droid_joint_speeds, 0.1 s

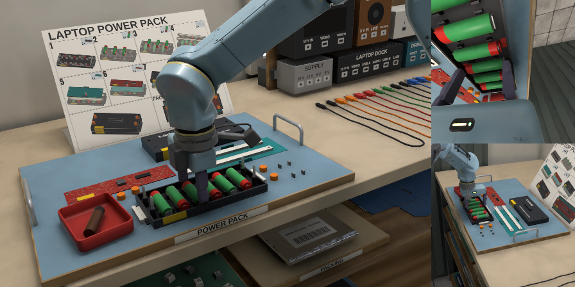R joints -26 26 18 102 -26 64 -59, 434 308 47, -1 -1 -100, -100 1 1, 72. Torso joints 399. Base. Camera -128 553 416, 82 -40 -42, -47 -88 -6

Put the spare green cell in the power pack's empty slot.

[0.00, 0.00, 0.00, 0.00, 0.00, 0.00, 0.00, 0.00, 0.000, 0.000, 0.000, 0.00]
